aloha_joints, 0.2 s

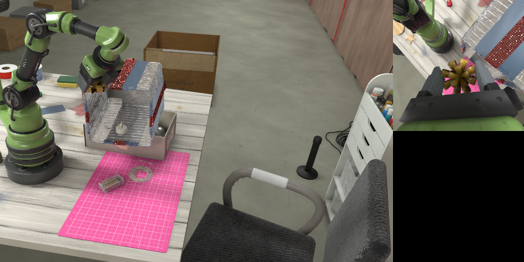R joints 57 22 76 -50 153 -41, 157 -171 357, -10 58 -81, 98 19 1, 65. Camera -197 -1031 791, 55 64 -54, 79 -61 8
[1.000, 0.392, 1.323, -0.872, 2.671, -0.711, 0.69]

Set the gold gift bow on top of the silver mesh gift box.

[0.853, 0.338, 1.287, -0.660, 2.651, -0.325, 0.64]
